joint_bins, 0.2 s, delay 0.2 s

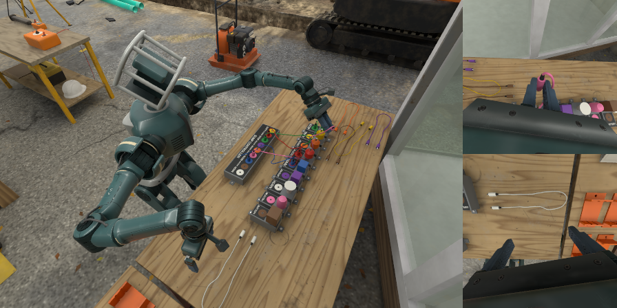R joints 132 75 -111 96 -78 108 -159, 399 -442 235, 0 0 -100, 0 -100 0, 110. L joints 100 30 -81 60 87 -59 4, 719 164 280, 66 -33 -68, -46 -89 -1, 14. Torso joints 372. Base. Camera 607 -685 988, -24 63 -74, 95 31 -4

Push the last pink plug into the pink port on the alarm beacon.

128 128 128 127 128 128 128 255 130 135 131 109 148 104 69 0 127 128 128 128
